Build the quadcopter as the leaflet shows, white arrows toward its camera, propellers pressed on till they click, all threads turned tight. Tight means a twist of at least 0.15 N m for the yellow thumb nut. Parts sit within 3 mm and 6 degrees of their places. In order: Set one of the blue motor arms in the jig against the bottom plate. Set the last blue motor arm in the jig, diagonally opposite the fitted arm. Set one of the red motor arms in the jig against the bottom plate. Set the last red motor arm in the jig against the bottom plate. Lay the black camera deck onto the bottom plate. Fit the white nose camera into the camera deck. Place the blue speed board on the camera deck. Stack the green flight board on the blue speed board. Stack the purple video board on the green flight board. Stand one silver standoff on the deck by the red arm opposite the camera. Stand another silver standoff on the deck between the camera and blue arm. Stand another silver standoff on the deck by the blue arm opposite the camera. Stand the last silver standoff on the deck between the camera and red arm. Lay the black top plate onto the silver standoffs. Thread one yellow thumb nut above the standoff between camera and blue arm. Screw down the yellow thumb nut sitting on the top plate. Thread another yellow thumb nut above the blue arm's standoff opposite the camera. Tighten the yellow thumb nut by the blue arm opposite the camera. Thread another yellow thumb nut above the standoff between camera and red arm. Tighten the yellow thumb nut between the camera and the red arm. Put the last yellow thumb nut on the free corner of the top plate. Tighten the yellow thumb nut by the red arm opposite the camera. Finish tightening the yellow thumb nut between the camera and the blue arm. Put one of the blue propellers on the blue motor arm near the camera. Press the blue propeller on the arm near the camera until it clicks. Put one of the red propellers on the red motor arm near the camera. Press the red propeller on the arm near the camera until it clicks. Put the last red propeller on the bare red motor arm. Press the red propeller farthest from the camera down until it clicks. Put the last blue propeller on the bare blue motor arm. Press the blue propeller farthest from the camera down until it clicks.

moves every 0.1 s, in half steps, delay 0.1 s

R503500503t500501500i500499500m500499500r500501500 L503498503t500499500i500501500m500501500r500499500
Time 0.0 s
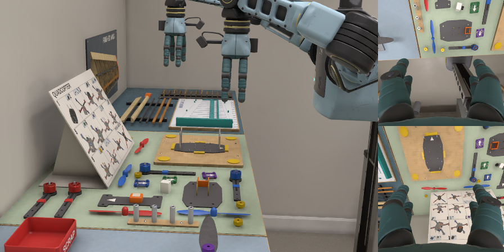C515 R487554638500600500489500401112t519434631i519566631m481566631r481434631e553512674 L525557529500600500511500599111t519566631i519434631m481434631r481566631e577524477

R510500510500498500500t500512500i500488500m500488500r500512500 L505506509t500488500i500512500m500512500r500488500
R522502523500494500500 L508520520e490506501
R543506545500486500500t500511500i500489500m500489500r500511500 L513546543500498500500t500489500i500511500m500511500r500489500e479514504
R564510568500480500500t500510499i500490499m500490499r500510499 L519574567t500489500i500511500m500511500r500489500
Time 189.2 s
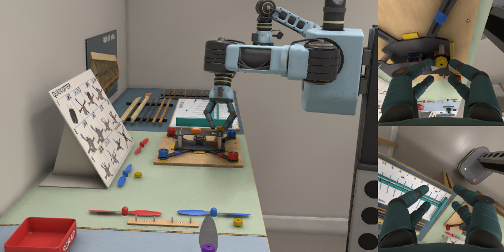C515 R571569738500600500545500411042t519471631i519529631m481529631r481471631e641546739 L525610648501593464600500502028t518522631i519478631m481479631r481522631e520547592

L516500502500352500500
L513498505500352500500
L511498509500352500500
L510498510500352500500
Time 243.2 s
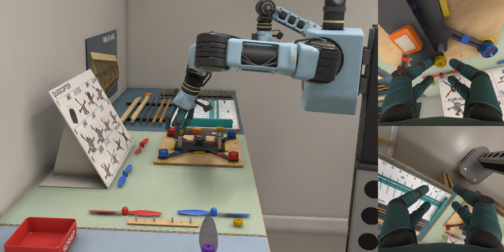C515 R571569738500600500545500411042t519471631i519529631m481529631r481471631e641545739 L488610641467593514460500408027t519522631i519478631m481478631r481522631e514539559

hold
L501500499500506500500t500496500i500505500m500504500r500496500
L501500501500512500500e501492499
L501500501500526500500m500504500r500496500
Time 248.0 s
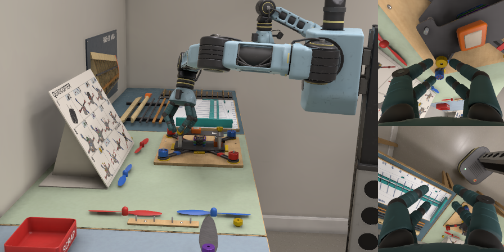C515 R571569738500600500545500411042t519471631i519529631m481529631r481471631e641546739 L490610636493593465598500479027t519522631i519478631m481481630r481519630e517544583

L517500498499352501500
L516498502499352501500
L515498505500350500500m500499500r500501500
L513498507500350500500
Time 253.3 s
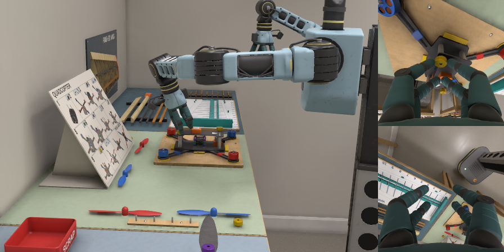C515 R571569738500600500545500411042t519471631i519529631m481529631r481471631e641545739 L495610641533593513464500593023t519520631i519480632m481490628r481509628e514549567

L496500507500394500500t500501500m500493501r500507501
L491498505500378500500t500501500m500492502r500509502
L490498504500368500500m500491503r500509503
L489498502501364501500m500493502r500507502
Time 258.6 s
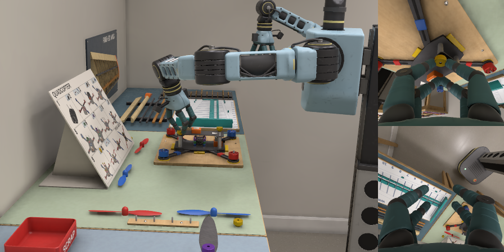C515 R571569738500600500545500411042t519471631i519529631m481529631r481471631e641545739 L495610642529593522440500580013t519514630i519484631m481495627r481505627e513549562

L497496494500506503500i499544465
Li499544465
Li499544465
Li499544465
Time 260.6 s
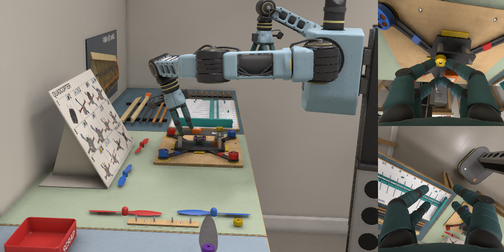C515 R571568738500600500545500411042t519471631i519529631m481529631r481471631e641545739 L496610639536593500502500600013t519514630i519484631m481495627r481505627e515549574

L496496493501542501500i499544464
L496496496499528501500i499544464
L496498496499520501500t499472484i499544465m500532474
L497498497500518503500
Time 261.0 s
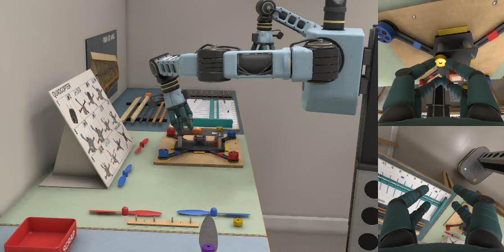C515 R571568738500600500545500411042t519471631i519529631m481529631r481471631e641545739 L496610638536593492522500598013t520514630i519484631m481495627r481505627e515549578

L497496497501518501500
L496496496501526501500
L496496496501534501500
L496496496501532501500
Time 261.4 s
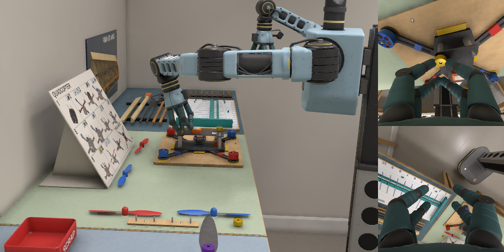C515 R571568738500600500545500411042t519471631i519529631m481529631r481471631e641545739 L496610638534593488535500594014t519514630i519484631m481495627r481505627e516549579

hold
hold
hold
hold
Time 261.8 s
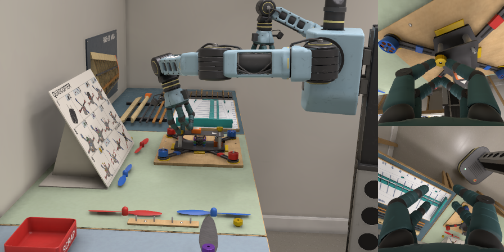C515 R571569738500600500545500411042t519471631i519529631m481529631r481471631e641545739 L496610638533593485542499591013t519514630i519484631m481495627r481505627e516549580

L500500497500500500500
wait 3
L500500497500500500500
hold
Lm500531474r500469473
Lm500530474r500470473
Lt500476488i500540472m500526479r500474479
Lt500489496i500519491m500510493r500490493
Lt500501500i500499500m500496500r500504500
Lt500503500i500497500m500493501r500507501
Lt500504500i500496500m500492501r500508501
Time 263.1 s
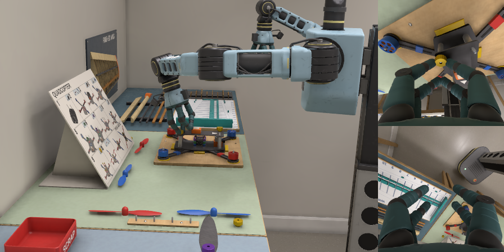C515 R571569738500600500545500411042t519471631i519529631m481529631r481471631e641545739 L496610638534593485542499591017t519516630i519483631m481493627r481507627e516549580

Lt500505500i500495500m500488502r500512502
L503498497t499506501i500495500m500488503r500512503
Lt499503501i500498500
Lm500494502r500506502
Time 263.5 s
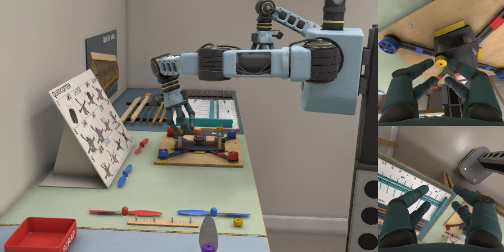C515 R571569738500600500545500411042t519471631i519529631m481529631r481471631e641546739 L495610638533593485542500591028t519522631i519478631m481481629r481519629e516549580

hold
Lm500498501r500502501
Lm500499501r500501501
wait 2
L500498497501496501500m500501500r500499500
L499496499501492501500
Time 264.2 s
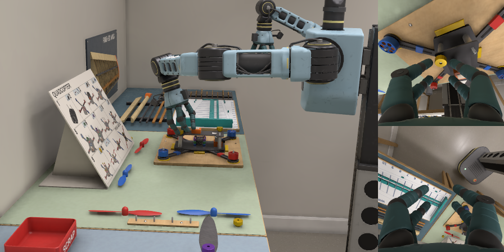C515 R571569738500600500545500411042t519471631i519529631m481529631r481471631e641546739 L496610638533593485542500591028t518522631i519478631m481477631r481523631e516549580

L497496500501476501500
L499498501500458500500
L501498504500430500500
L501498507500408500500
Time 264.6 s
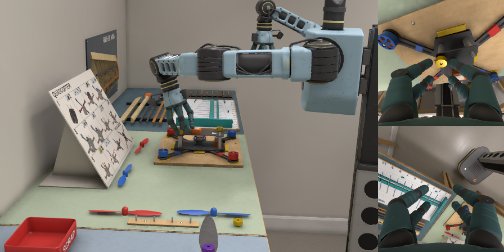C515 R571569738500600500545500411042t519471631i519529631m481529631r481471631e641546739 L495610639535593492522500598028t518522631i519478631m481478631r481522631e515549577

L501498507500394500500
L500498508500390500500
L498498507500390500500
L498498507500396500500
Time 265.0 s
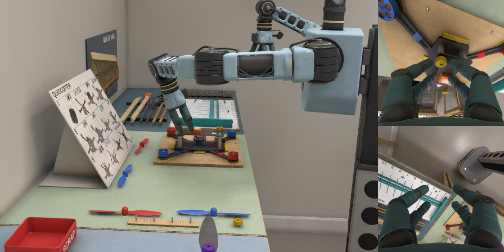C515 R571569738500600500545500411042t519471631i519529631m481529631r481471631e641546739 L495610641533594514462500592028t518522631i519478631m481478631r481522631e514549566

L498498504500424500500
hold
hold
L501500499501496499500
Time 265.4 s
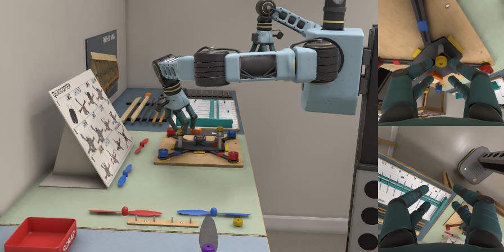C515 R571569738500600500545500411042t519471631i519529631m481529631r481471631e641546739 L494610642526594523434500575028t518522631i519478631m481478631r481522631e513549561

hold
hold
Lt500490500i500510500m500510500r500490500
L503498497500502500500t500491497i500513496m500513496r500487496
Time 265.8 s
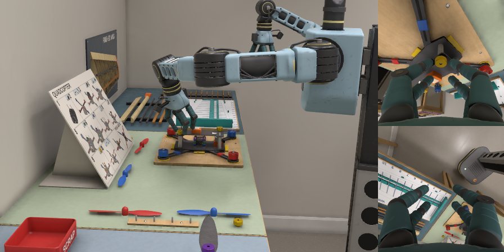C515 R571569738500600500545500411042t519471631i519529631m481529631r481471631e641546739 L494610642527593524433500575025t518521631i519479631m481479631r481521631e513549560

Lt500496500i500503500m500504500r500496500
L503498497500502500500i500499500m500504500r500496500
L503498497500502500500t500489496i500516494m500512495r500488495
Lt500476488i500535481m500531482r500469482
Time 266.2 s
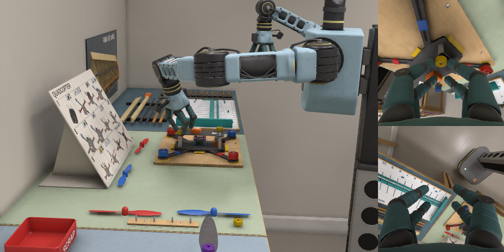C515 R571569738500600500545500411042t519471631i519529631m481529631r481471631e641546739 L494610642527593524434500575018t518517631i519483631m481488630r481512630e514549560

L503500497500502500500t500466478i500546464m500541465r500459465
L503498497500502500500t500467479i500545464m500534470r500466470
L502498496500506500500i500545464m500534471r500466471
L500498494500514500500t501469481
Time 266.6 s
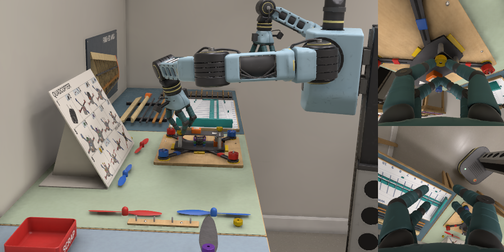C515 R571569738500600500545500411042t519471631i519529631m481529631r481471631e641546739 L495610642528593523435500576013t518514629i519484630m481495626r481505626e513549561

L500498494501522501500t501471483i500543467m500531475r500469475
L502498493501526501500t500470483i500544466m500532474r500468474
L500498494501522501500t499469481i500545463m500533471r500467471
L500498494500514500500
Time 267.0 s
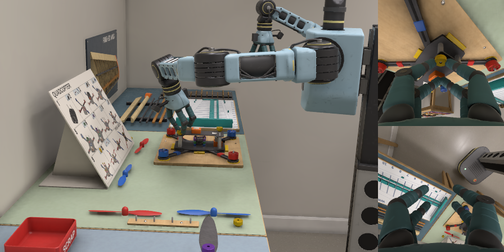C515 R571569738500600500545500411042t519471631i519529631m481529631r481471631e641545739 L495610642530593520445500584013t519514629i519484630m481495626r481505626e514550563

hold
hold
hold
L499498496500504503500
L500498494500518503500
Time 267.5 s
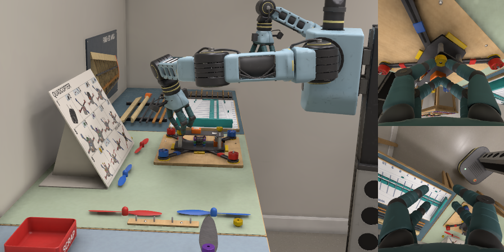C515 R571569738500600500545500411042t519471631i519529631m481529631r481471631e641545739 L495610642531593519448500585013t518514629i519484630m481495626r481505626e514550564

L502498493501534501500
L500498492500546500500
L500498492500548500500
L500498494500536500500
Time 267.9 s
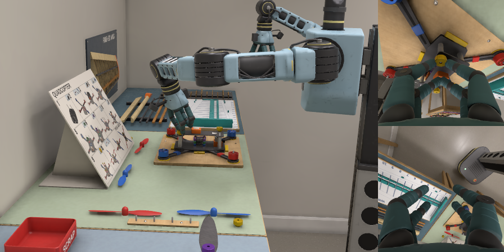C515 R571569738500600500545500411042t519471631i519529631m481529631r481471631e641545739 L496610641534593513464500593013t518514629i519484630m481495626r481505626e514550568

L500498494
L499498496
hold
L499498496500502503500
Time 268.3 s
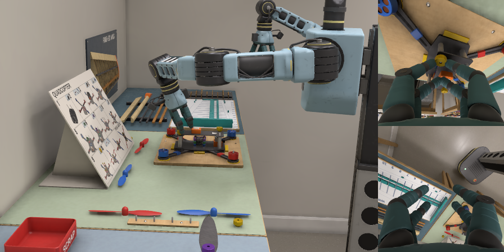C515 R571569738500600500545500411042t519471631i519529631m481529631r481471631e641545739 L496610641536593509475500597013t518514629i519484630m481495626r481505626e514550569

hold
hold
hold
L499498496501508501500
